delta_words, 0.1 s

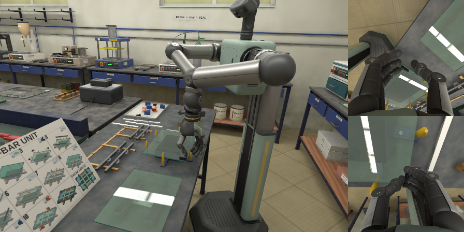R 133 531 1144, 3 99 11, 7 -11 99, 3, tips 0 -10 145, 23 5 146, 0 11 147, -23 8 146. L 82 466 798, 1 100 -1, -95 1 -31, 20, tips 0 20 144, 23 -18 146, 0 -18 146, -23 -19 146. Base. Camera 1456, 1 36 93, 100 -3 0

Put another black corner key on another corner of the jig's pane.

R right 0 close 1i500500500 L right 0 close 1t500500500i500500500m500500500r500501500 B500500500
